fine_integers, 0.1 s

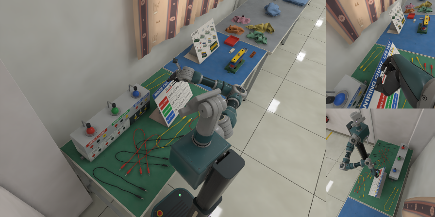R 577 -302 320, 55 40 -73, 39 -90 -20, 11, tips 17 28 107, 18 65 107, 6 43 74, -10 41 66, -21 39 60. Base. Camera -179 445 1249, 47 -45 -76, -65 -76 5
57662,-30201,31974,-26166,-4364,-9243,1063,1714,2838,10654,1780,6451,10738,638,4350,7430,-996,4054,6611,-2138,3941,5993,0,0,0

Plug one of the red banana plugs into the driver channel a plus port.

57967,-27773,31937,-25933,-6416,-9308,1049,1716,2831,10655,1763,6497,10727,635,4351,7461,-998,4058,6558,-2114,3942,6008,1,3,-2
